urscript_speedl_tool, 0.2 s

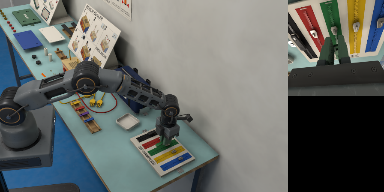R 143 985 965, 1 100 0, 55 0 -84, 12. Base. Camera 1042, 3 61 79, 100 -5 0

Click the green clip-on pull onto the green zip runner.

speedl(in_tool([0.076, -0.003, 0.035, 0.00, 0.00, 0.00]), a=5)
rq_move(254)
set_base([0.000, 0.000, 0.00])
